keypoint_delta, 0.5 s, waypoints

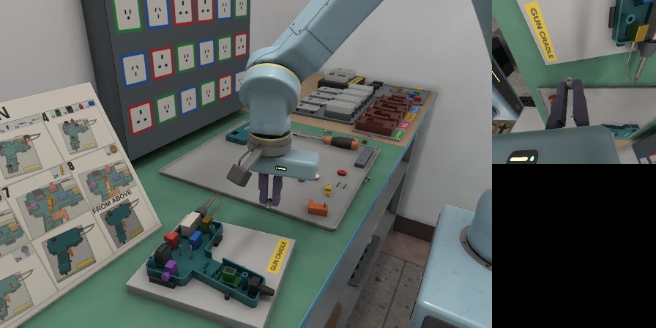R 41 325 506, 1 100 0, -95 1 31, 10. Base. Camera 414, 1 46 89, 100 -1 0

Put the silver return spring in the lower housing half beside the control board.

R415510403494501499503500499
